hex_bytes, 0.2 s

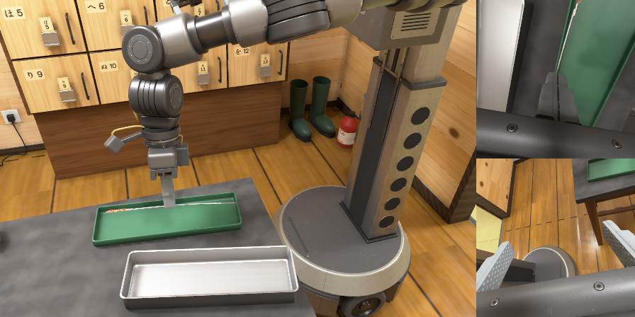R -72 333 994, 43 62 -66, -90 21 -38, 110. L -134 536 565, 3 97 -24, -13 24 96, 0. Camera 627, 0 61 79, 100 0 0

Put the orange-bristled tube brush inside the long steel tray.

80080080080080080000074066883985181D848FFF
